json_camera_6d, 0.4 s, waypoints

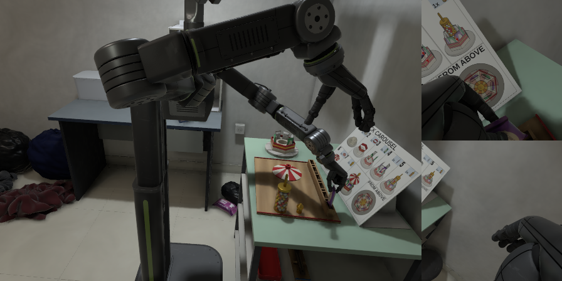R 241 -36 533, -5 89 46, 100 6 -1, 81, tips 13 -10 103, 18 89 104, 3 90 105, -11 90 102, -24 88 86. L 461 184 1027, -11 96 26, -99 -13 4, 4, tips 13 -27 105, 13 -50 106, 6 -37 60, -9 -34 53, -18 -33 49. Base. Camera 720, 5 -89 -45
{"right": {"position": [0.241, -0.036, 0.533], "rotation": [0.039, -0.456, 0.889, 0.998, 0.060, -0.013], "gripper": 0.081, "thumb": [0.013, -0.010, 0.103], "index": [0.018, 0.089, 0.104], "middle": [0.003, 0.090, 0.105], "ring": [-0.011, 0.090, 0.102], "little": [-0.024, 0.088, 0.086]}, "left": {"position": [0.461, 0.184, 1.027], "rotation": [-0.074, 0.255, -0.964, -0.991, -0.130, 0.042], "gripper": 0.004, "thumb": [0.013, -0.027, 0.105], "index": [0.013, -0.050, 0.106], "middle": [0.006, -0.037, 0.060], "ring": [-0.009, -0.034, 0.053], "little": [-0.018, -0.033, 0.049]}, "base": [0.000, 0.000, 0.000]}

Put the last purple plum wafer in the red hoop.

{"right": {"position": [0.241, -0.037, 0.534], "rotation": [0.039, -0.455, 0.890, 0.998, 0.060, -0.013], "gripper": 0.081, "thumb": [0.013, -0.010, 0.103], "index": [0.018, 0.089, 0.104], "middle": [0.003, 0.090, 0.105], "ring": [-0.011, 0.090, 0.102], "little": [-0.024, 0.088, 0.086]}, "left": {"position": [0.436, 0.081, 1.122], "rotation": [0.243, 0.222, -0.944, -0.970, 0.024, -0.244], "gripper": 0.000, "thumb": [0.013, -0.031, 0.105], "index": [0.014, -0.047, 0.105], "middle": [0.006, -0.037, 0.060], "ring": [-0.009, -0.034, 0.053], "little": [-0.018, -0.033, 0.049]}, "base": [0.000, 0.000, 0.000]}
